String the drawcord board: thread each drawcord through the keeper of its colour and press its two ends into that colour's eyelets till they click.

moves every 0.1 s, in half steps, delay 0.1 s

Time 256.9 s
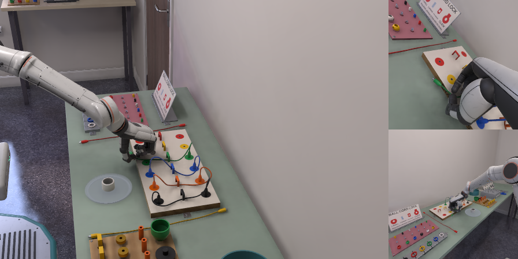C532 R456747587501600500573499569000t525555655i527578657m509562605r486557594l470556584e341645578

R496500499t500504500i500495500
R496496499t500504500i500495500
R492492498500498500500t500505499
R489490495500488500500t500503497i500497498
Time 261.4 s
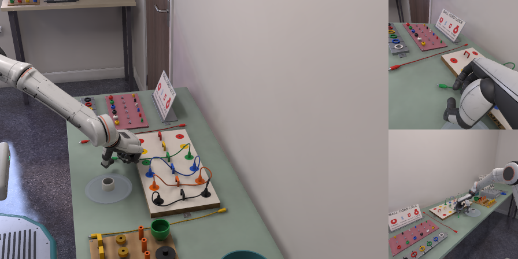C532 R439745579476595521565499576011t525543655i525590657m509562605r486557594l470556584e346648569

hold
R498498499500500500500
hold
R499498504499500497500
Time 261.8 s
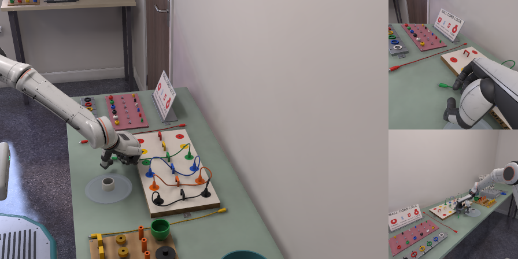C532 R438746579476595522566499575011t525543655i525590657m509562605r486557594l470556584e345648569

R498500514495498494500
R495502524491494489500
R491504535486492483500
R490504539483492480500
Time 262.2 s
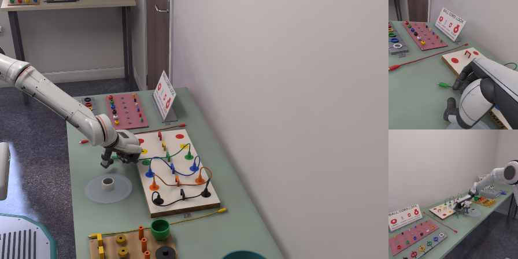C532 R438747582481597517564499577011t525543655i525590657m509562605r486557594l470556584e341645573

R491508535484492483500
R496512528490494486500
R497518516494496492500
R498518508499498496500
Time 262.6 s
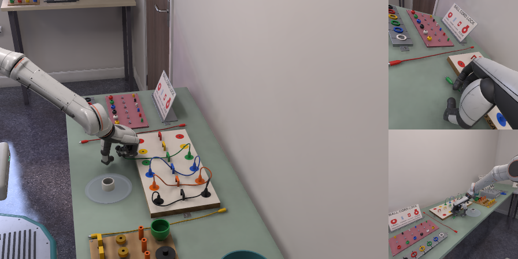C532 R438750589492599506560500580011t525543655i525590657m509562605r486557594l470556584e337642577

R499514502501500498500
R500510500
hold
hold
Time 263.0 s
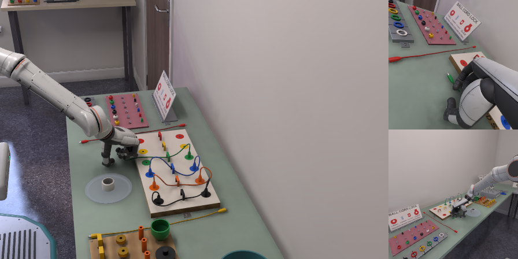C532 R438752589493600506560499580011t525543655i525589656m509562605r486557594l470556584e337643577

hold
hold
hold
R498496499i500501500
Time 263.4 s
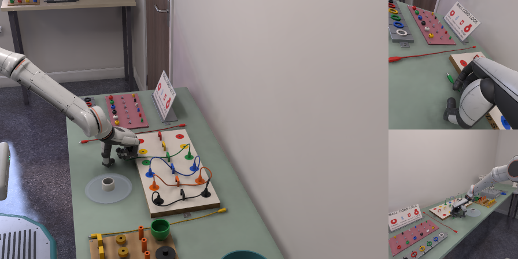C532 R438752589493600506560499580011t525543655i525589656m509562605r486557594l470556584e337643577

R498492499
R498486499
R497478501
R500472506495500494500
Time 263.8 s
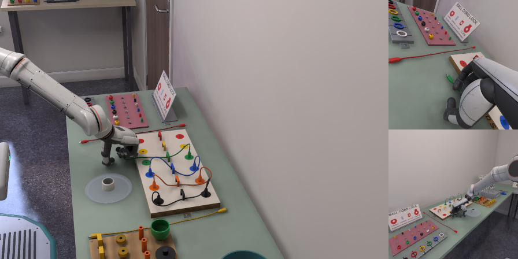C532 R438750589493600506560499580011t525543655i525590656m509562606r486557594l470556584e336642577

R501470511493500489500
R501472511493500489500
R501476509494500492500
hold
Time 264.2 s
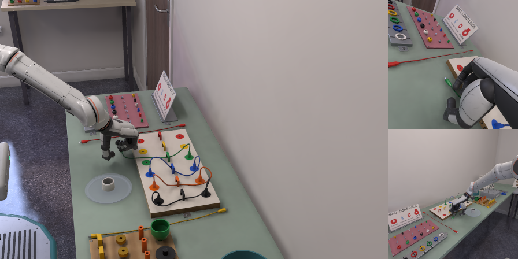C532 R439745591499600501560499580011t525543655i525590656m509562606r486557594l470556584e330640580

R499494502499500497500
hold
hold
R498500499
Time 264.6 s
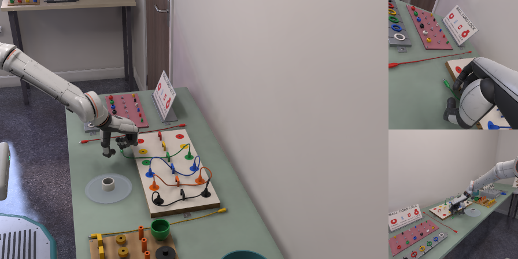C532 R439744592501600500560499580011t525543655i525590656m509562606r486557594l470556584e329639580

hold
hold
hold
R501500503503494499500t500498499i500501500
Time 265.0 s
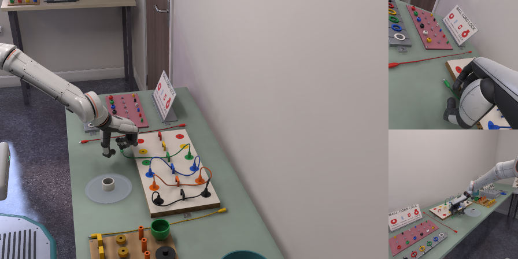C532 R439744592501600500560499580011t525543655i525590656m509562606r486557594l470556584e330639580

R506502506506486495500
R510506509511480493500
R512508510515476492500
R510512509514476494500
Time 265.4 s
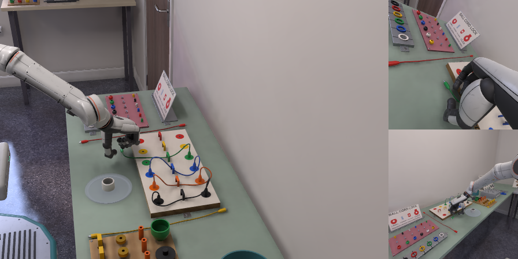C532 R441745594505600506550492586014t524542654i525591656m509562606r486557594l470556584e335642578

R508516507510482495500
R507518504505490497500
R503518503
R501516503
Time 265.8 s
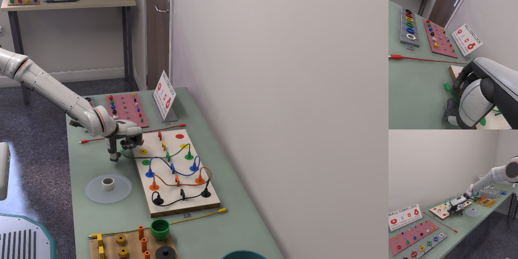C532 R443749595506599513539486591014t524542654i525591656m509562606r486557594l470556584e341645576

R500510500
R500504500
hold
hold
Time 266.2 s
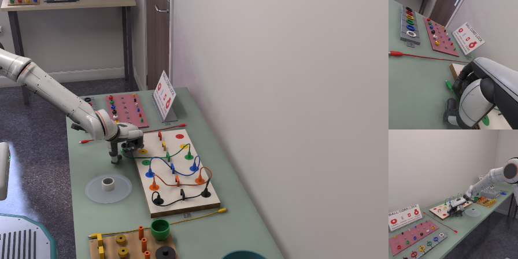C532 R444751596506599513539486591014t524542654i525591656m509562606r486557594l470556584e342645576

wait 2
Rt500504500i500498500
Rt500506500i500495500
hold
Ri500495500
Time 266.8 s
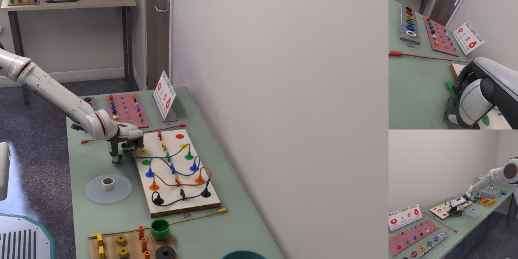C532 R444751596506599513539486591007t525547654i525587656m509562606r486557594l470556584e342645576

Ri501495500
Rt500501500i501495500
Rt500503500i501495500
Rt500504500i500495500
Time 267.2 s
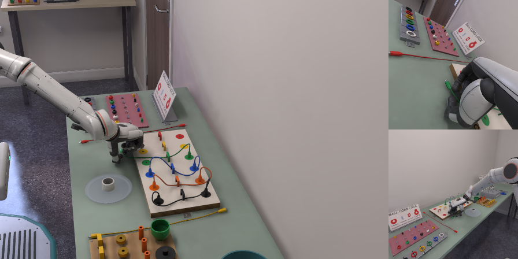C532 R444751596506599513539486591002t525548654i526582657m509562606r486557594l470556584e342645576

Rt500504500i500495500
Rt500504500i500495500
Rt500504500i501494500
Rt500504500i501494499
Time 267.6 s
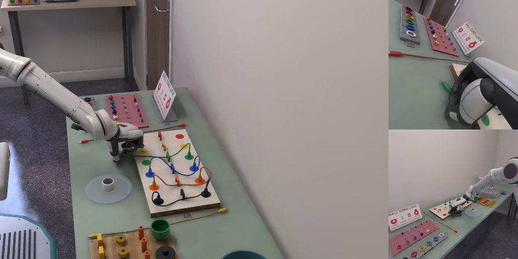C532 R444751596506599513539486591000t524552655i526577657m509562605r486557594l470556584e342645576

Rt500505500i501494499
Rt500505499
Rt500501499i500498499
Rt501505497i501494496m500500498r500500498l500500499
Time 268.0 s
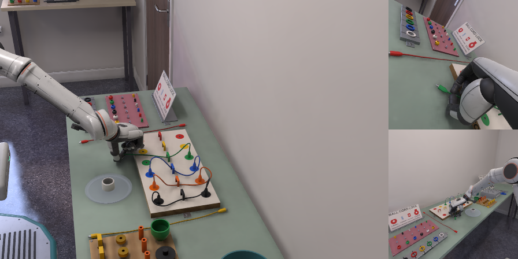C532 R444751596506599513539486591000t524554656i527575658m509562606r486557594l470556584e342645576

Rt501509495i501491494m500499495r500500496l500500496
Rt501511495i502490494r500500496l501500496
Rm500500495r500500496l501501496
R494494498t501509496m500500495r500500496l501501496
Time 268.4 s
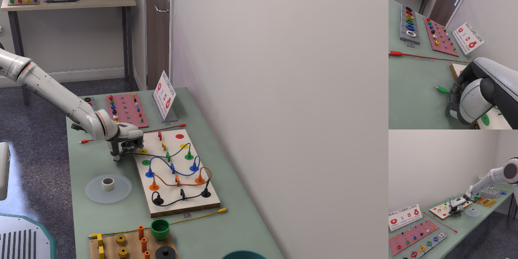C532 R444751596506599513539486591000t525556654i527572656m509561600r486557589l470556580e342645576

R492490498500502500500m500500496r500501496
R491490495497512501500m500500496r500501496l500501497
R489494495495522503500m500500496r500501496l500501497
R487496494492526504500m500500496r500501496l500501497
